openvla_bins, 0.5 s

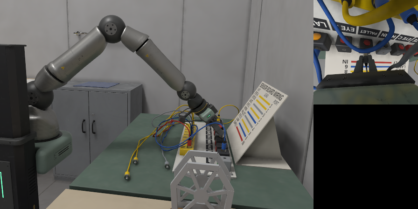R 257 110 1121, 63 73 25, -15 -20 97, 14. Base. Camera 413, 3 -98 -21

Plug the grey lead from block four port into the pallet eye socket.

124 144 132 128 127 132 1 128 128 128
